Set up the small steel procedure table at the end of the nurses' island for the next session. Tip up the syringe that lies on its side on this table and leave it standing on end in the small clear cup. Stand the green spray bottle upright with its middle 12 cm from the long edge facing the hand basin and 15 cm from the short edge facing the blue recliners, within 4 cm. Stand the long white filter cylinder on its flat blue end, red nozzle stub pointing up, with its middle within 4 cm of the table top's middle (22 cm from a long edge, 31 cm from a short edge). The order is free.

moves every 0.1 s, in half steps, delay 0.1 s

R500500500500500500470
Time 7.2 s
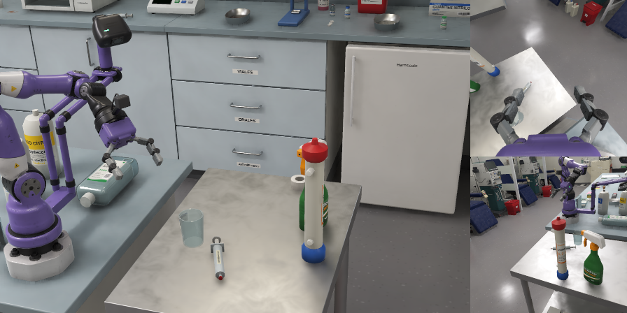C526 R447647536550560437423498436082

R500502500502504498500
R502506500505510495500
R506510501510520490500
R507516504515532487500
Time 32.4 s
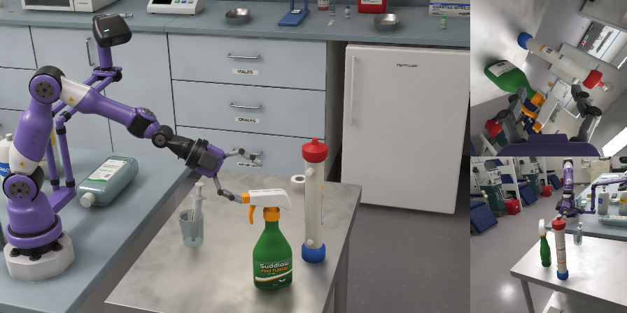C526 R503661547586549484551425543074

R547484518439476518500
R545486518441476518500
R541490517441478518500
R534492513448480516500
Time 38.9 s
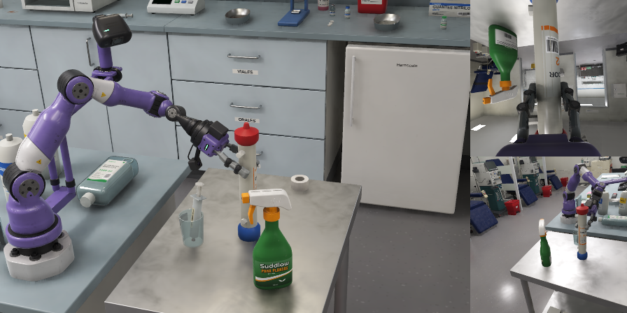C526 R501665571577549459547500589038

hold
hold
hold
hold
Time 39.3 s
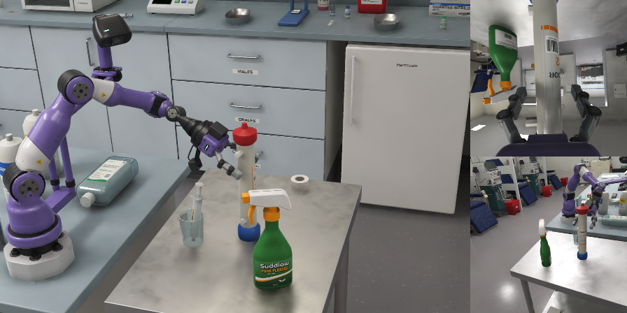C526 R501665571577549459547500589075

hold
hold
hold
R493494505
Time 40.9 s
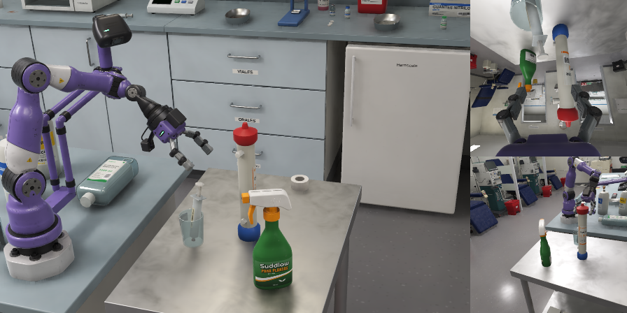C526 R474660572567566465546500589074

hold
hold
hold
hold
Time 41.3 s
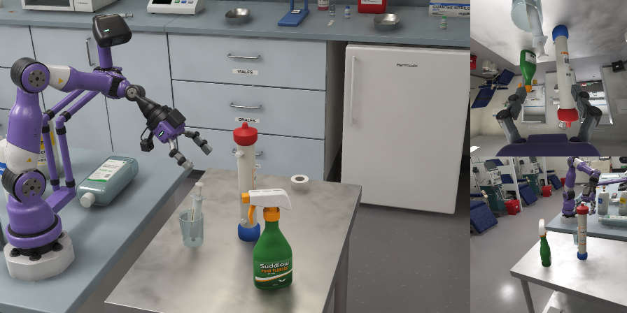C526 R474660572567566466546500589074

hold
hold
hold
hold
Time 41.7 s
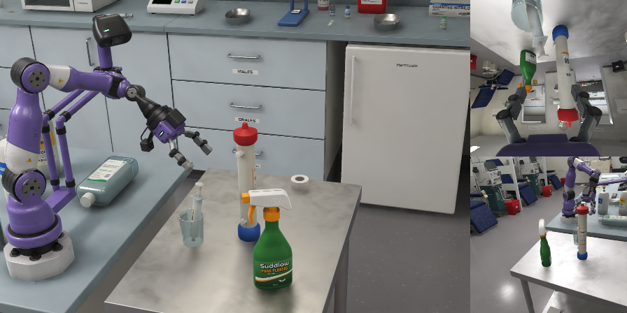C526 R474660572567566466546500589074

done
